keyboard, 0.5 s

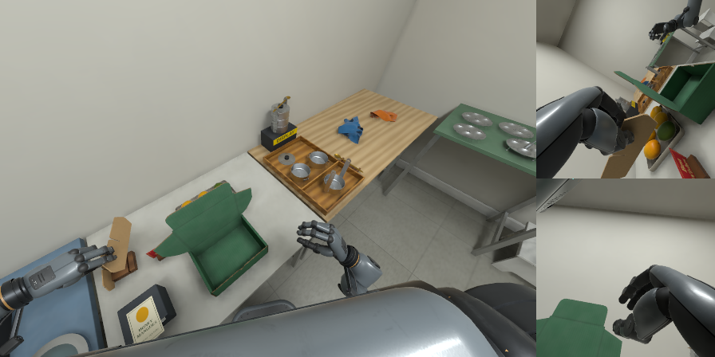R 102 521 204, -94 15 31, -6 -95 29, 26, tips 16 25 124, 25 68 125, 6 68 124, -13 40 66. L -458 539 145, 22 78 58, -75 51 -41, 0, tips 17 -42 123, 24 -55 124, 6 -57 123, -13 -41 58. Base. Camera 770, 0 77 63, 100 0 0

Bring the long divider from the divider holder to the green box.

R> a80 r10 s8 k1 q5 j13 x1 L> d61 r97 w12 i4 e9 l18
